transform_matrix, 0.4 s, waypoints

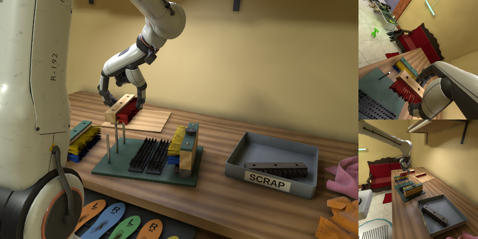R 568 174 168, 27 6 -96, -23 97 0, 61, tips 22 25 177, 34 107 178, 9 107 178, -14 60 80, -31 59 72. Base. Camera -147 -295 461, 86 35 -38, 39 -92 4
matrix: -0.934 -0.229 0.274 0.568 -0.220 0.974 0.062 0.174 -0.281 -0.003 -0.960 0.168; gripper: 0.061; thumb: 0.022 0.025 0.177; index: 0.034 0.107 0.178; middle: 0.009 0.107 0.178; ring: -0.014 0.060 0.080; little: -0.031 0.059 0.072
base: 0.000 0.000 0.000

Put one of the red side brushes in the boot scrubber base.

matrix: -0.938 -0.231 0.258 0.521 -0.224 0.973 0.058 0.164 -0.265 -0.003 -0.964 0.156; gripper: 0.046; thumb: 0.022 0.044 0.174; index: 0.033 0.098 0.177; middle: 0.009 0.097 0.176
